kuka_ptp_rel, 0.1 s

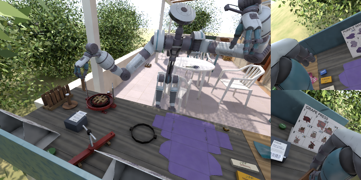R joints 34 37 43 98 22 -96 -9, 538 -800 316, 8 -7 -100, 86 -51 10, 3, tips 22 47 153, 30 70 154, 6 70 154. L joints 102 42 -48 103 65 -109 47, 693 202 634, 0 0 -100, -100 0 0, 119, tips 21 14 152, 30 -130 154, 6 -130 154. Torso joints 540. Base. Camera 1426 -255 743, -86 -9 -49, -13 99 4

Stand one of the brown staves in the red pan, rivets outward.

R: PTP_REL {A1 -0.23, A2 -0.81, A3 -0.90, A4 1.00, A5 1.91, A6 -0.31, A7 -1.44}
R: GRIP(0.0)
